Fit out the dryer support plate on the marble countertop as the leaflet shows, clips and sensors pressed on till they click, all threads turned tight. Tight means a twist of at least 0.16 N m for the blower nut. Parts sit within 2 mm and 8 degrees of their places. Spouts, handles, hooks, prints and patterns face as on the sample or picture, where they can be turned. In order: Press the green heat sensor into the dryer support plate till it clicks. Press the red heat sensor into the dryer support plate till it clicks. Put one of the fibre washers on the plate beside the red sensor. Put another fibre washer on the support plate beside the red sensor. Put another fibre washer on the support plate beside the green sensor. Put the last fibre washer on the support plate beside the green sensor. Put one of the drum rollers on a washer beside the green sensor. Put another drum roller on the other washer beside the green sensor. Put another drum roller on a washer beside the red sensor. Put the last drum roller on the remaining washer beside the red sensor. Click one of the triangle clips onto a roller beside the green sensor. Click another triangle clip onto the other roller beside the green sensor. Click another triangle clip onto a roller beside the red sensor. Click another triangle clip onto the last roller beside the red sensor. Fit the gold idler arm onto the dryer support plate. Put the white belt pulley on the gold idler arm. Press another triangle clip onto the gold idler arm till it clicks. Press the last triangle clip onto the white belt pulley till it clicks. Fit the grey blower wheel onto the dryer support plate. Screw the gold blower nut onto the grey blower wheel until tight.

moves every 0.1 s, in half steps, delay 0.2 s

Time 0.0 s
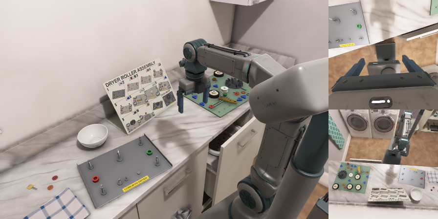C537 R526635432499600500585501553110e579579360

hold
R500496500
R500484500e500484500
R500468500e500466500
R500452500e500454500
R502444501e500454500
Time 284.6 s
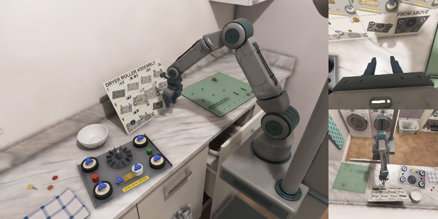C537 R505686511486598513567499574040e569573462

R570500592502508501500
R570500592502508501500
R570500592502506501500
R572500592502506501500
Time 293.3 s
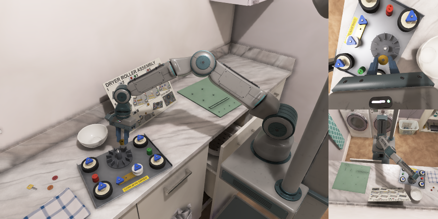C537 R447685434489596475409501542029e538602459

R493512490
hold
hold
hold
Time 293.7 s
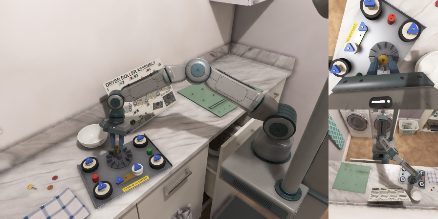C537 R442688427491596474406501535029e532608455

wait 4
R499500502
R498502504
R499508502
R500510500
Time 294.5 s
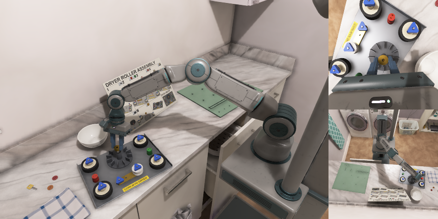C537 R442688428491596474406500535029e532608455

R500508500
hold
hold
hold
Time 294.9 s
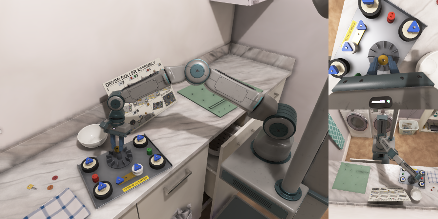C537 R442690428491596474406501535029e532609455

R500502500
R500506500
R500506500500510500500
R500504500499520502500
R500504500500530500500e508484502
R500504500500538500500
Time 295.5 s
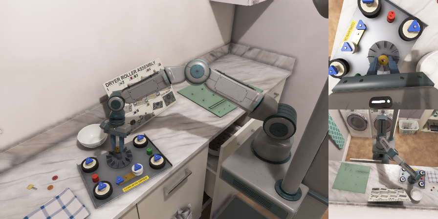C537 R442691428490596474407500537029e532609455

R500504500502542501500
R500504500502542501500
R500504500502542501500
R500504500500542500500
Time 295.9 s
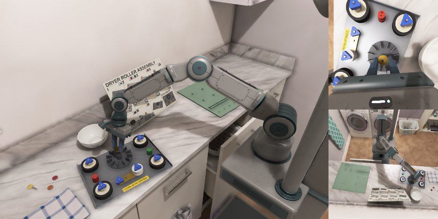C537 R442691428484596477419500559029e534605454

R500504500500542500500
R500504500502540501500
R500504500500542500500
R500504500500542500500
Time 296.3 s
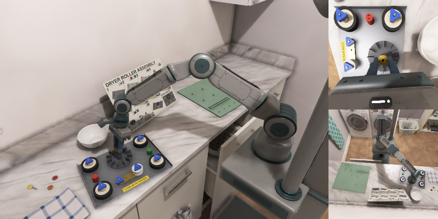C537 R442691428478596483439500580029e535600450

R500504500502542501500
R500504500500542500500
R500504500500542500500
R500504500500538500500
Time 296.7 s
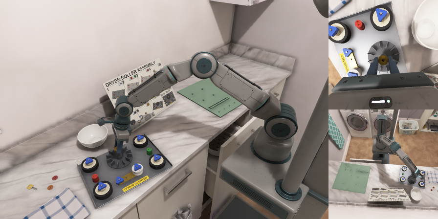C537 R442691428475596489461500592029e536595444

R500504500500524500500
R500504500500510500500
hold
hold
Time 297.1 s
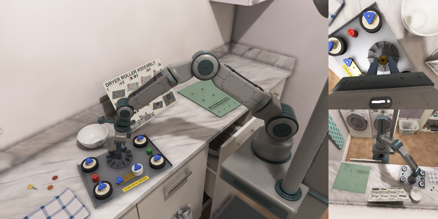C537 R442691428473596497489500599029e536593438

R500502500500500500510
R500502500501500498508
R500500500501500487500
R500500500503500475500
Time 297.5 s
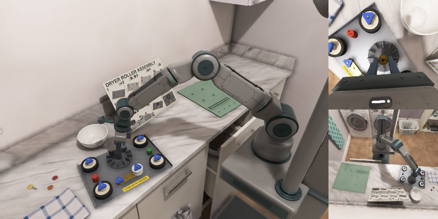C537 R442691428473596497490500599039e536593438

R500502500504500467500
R500504500505500465500
R502502501503500475500
R503502499502500486500
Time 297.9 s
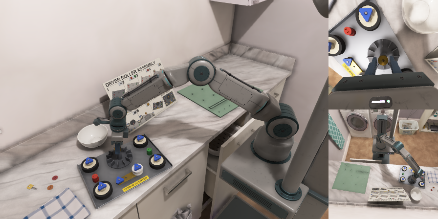C537 R442691428487599498490500599037e531600436

R504500502501500494500
hold
hold
R500498500500500500463
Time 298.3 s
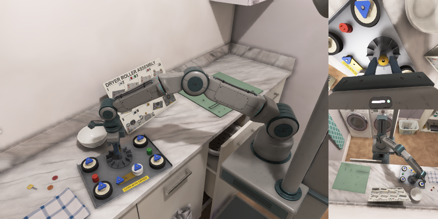C537 R442692428500600500490500599037e527607434

hold
hold
R500500500
hold
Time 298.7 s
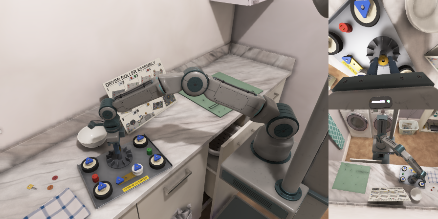C537 R443692428500600500490500599029e527607434

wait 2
R500502500500508500500
R500502500500546500500
R500502500500588500500
R499502502502612501500
R499502502501618503500
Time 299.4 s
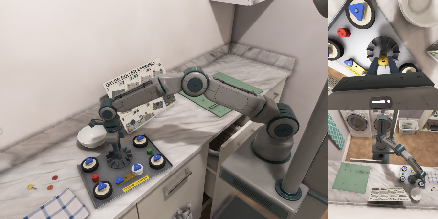C537 R443692428500600500510500599029e527607434

R499502502501618503500
R499502502502618501500
R499502502502618501500
R501502503501618503500
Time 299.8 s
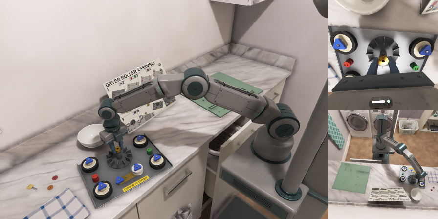C537 R442692428500600500580500561029e527607429

R501502503501618503500
R501502503502618501500
R503502503502618501500
R503502503502614501500e500500485
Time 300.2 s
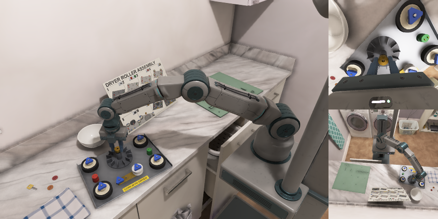C537 R442692427500600499598500482029e527606424

R503502503502588501500
R503502503502560501500
R503502503502542501500
R503502503502538501500
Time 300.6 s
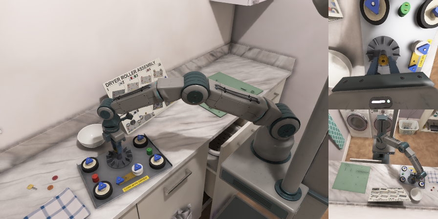C537 R442692427500600499564499423029e526607421

R503502503502538501500
R503500503502536501510
R503500503503524499508
R504498502503502499500
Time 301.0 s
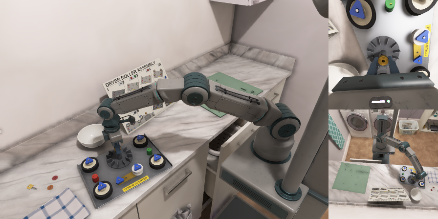C537 R442692428500600499540499409029e526607419

R501498498500454500500
R501498498500410500500
R500500500500388500500
R500500500501382498500
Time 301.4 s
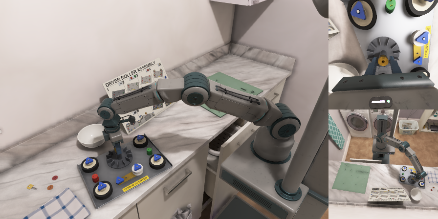C537 R442692428500600500552500415037e526607419

R500500500499382497500
R500500500499382497500
R500500500498382499500
R502500501500382500500
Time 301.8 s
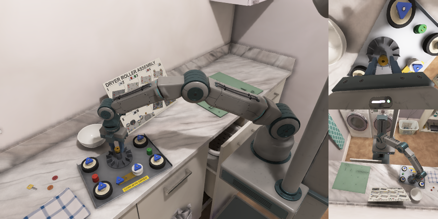C537 R442692428500600500598500480037e526606423

R502500501500382500500
R502500501499384497500
R500500500499382497500
R500500500501382498500
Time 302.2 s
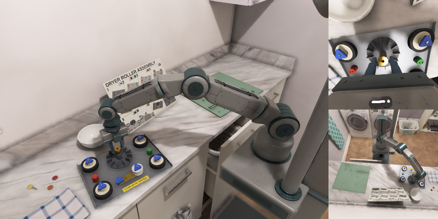C537 R442692428500600500581500559037e527606428

R500500500500382500500
R500500500498382499500
R500500500499382497500
R500500500501384498500
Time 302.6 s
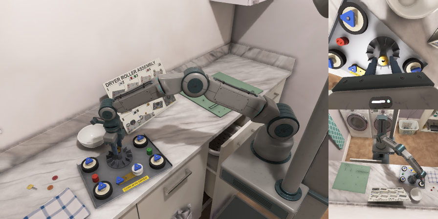C537 R442692428500600500522500598037e527607432

R501500498500384500500
R500500500498382499500
R500500500499382497500
R500500500501382498500
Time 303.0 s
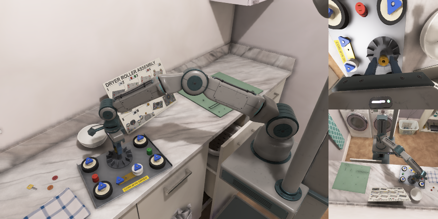C537 R442692428500600500435500576037e527608437

R501500498500382500500
R502500501500382500500e500512529
R502500501500382500500
R499500502501382498500
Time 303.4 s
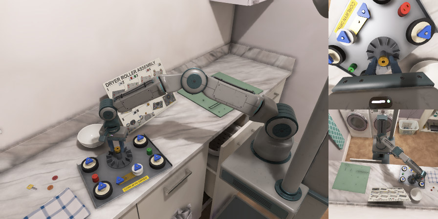C537 R442692428500600500400500503037e527610440

R500498500501382498500
R501500498499384497500
R500500500498384499500
R499500502498390499500
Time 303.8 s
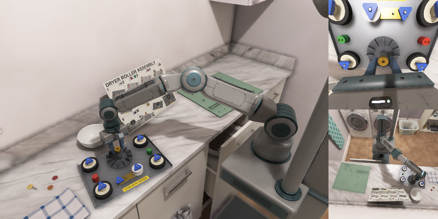C537 R442692428500600500430500428037e527613445

R500500500500428500500
R501500498500470500500
hold
hold
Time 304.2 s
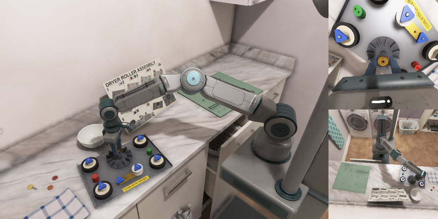C537 R442692428500600500485500401037e526615448

R500500500500500500463
hold
hold
hold
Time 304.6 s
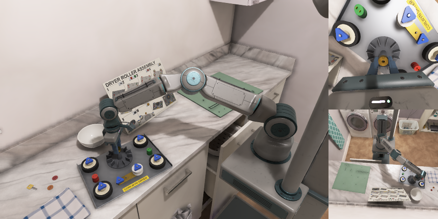C537 R442692428500600500486500401027e527615448

R500500500500508500500
R500500500500546500500
R500500500500590500500
R500500500499614502500
R500500500501618503500
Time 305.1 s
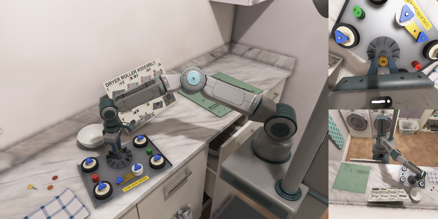C537 R442692428500600500474500403027e527615447

R500500500501616503500
R500500500501612503500
R500500500501588503500
R500500500501560503500
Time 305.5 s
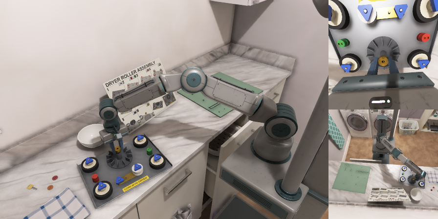C537 R442692428500600500413500452027e527612444

R500500500500542500500
R500500500500538500500
R500500500501538503500e502496501
R500500500501544503500
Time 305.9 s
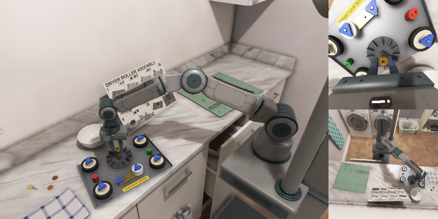C537 R442692428500600500400500495027e526611441

R502500501501570503500
R502500501501598503500
R502500501501614503500
R502500501501618503500
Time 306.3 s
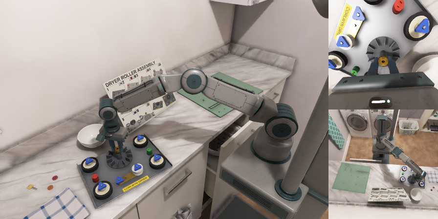C537 R442692428501600500406501533027e527610440

R502500501501618503500
R502500501502618501500
R502500501502618501500
R502500501502618501500
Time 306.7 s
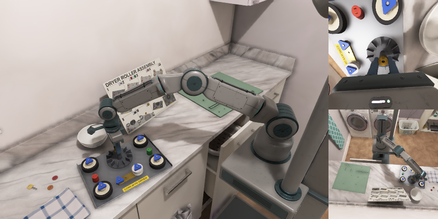C537 R442692428500600499450501587027e527609436

R502500501502618501500
R502500501502618501500
R502500501502618501500
R502500501502618501500
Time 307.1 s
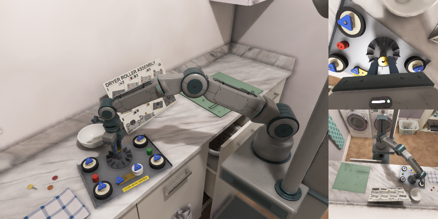C537 R442692428500600499540501592027e527607432

R502500501502618501500
R502500501502618501500
R502500501502618501500
R502500501502618501500
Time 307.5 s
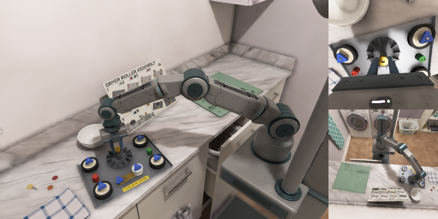C537 R442692428500600499591500542027e527607427

R502500501502618501500e499500482
R502500501502616501500
R502498501502618501500
R502498501502610501510
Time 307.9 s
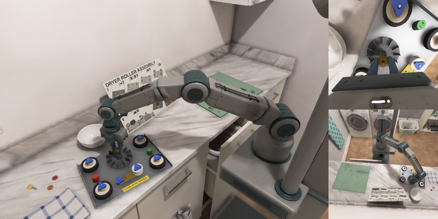C537 R442692428500600499588500453027e526607422

R502498501502572501500
hold
R499500502
R499500502500492500500
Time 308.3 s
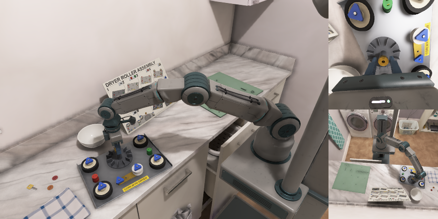C537 R443692428500600499536499407037e526607419

R500500500501454498500
R500500500501412498500
R500500500500388500500
R500500500498382499500
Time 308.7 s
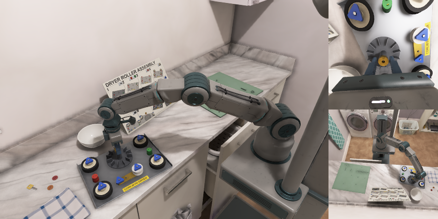C537 R442692428500600500538500408037e526607419

R502500501498382499500
R500500500501382498500
R500500500500382500500
R500500500501382498500
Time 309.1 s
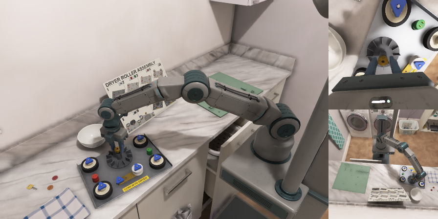C537 R442692428500600500592500461037e526607424

R502500501499382497500
R500500500499384497500
R500500500498384499500
R500500500500382500500
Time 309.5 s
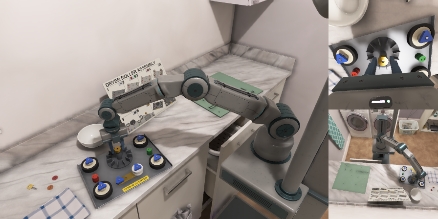C537 R442692428500600500586500550037e527607428

R500500500500382500500
R500500500501382498500
R500500500501382498500
R500498500499382497500
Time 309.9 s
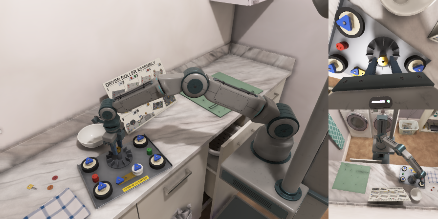C537 R442692428500600500522500598037e527607432

R501498498499382497500
R500500500498382499500
R501502498500382500500
R502500501500384500500
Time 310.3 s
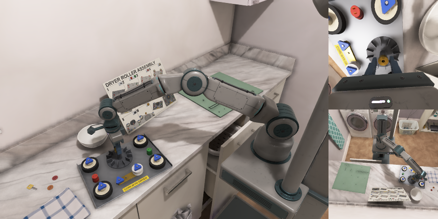C537 R442692428501600500443500582037e527609437

R500500500501382498500
R499500502501382498500e499516526
R500500500501382498500
R502500501498384499500
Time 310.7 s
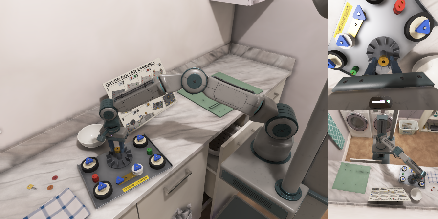C537 R442692428500600500401500513037e527610441

R501500498498382499500
R500500500501382498500
R500500500501382498500
R500498500500390500500
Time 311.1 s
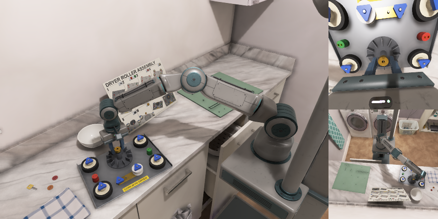C537 R442692428500600500423500436037e527613445

R500500500498428499500
R500500500
R500500500500496500500
hold
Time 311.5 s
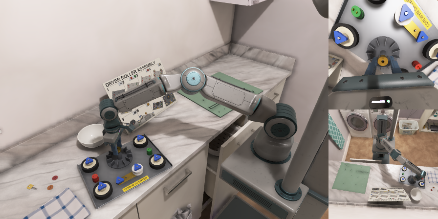C537 R442692428500600500484500401037e526615448

hold
R500500500500500500463
hold
R501500498
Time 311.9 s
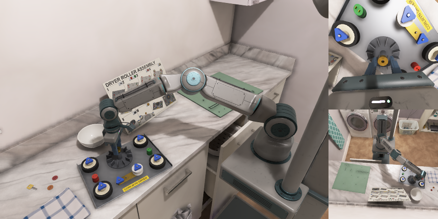C537 R442692428500600500486500401037e527615448

hold
R501500498500508500500
R501500498500546500500
R501500498500588500500
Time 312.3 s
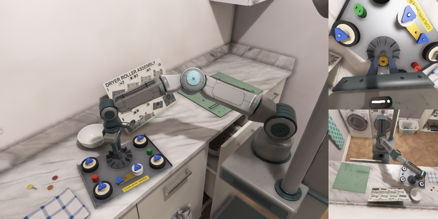C537 R442692428500600500485500401027e526615448

R501500498500612500500
R501500498499618502500
R501500498501618503500
R501500498501618503500
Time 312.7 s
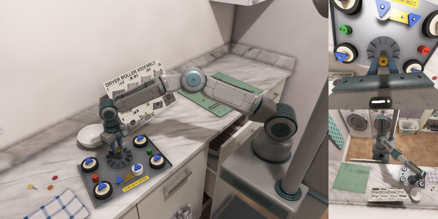C537 R442692428501600500432500427027e526614445

R501500498501618503500e501490489
R500500500501618503500
R500500500501618503500
R500500500501618503500
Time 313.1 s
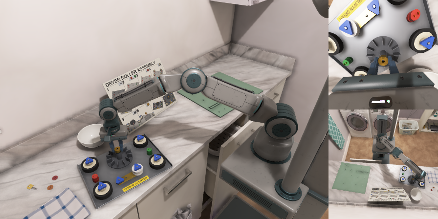C537 R442692428501600500400501501027e526611442

R500500500501618503500
R500500500501618503500
R500500500503618503500
R500500500503618503500
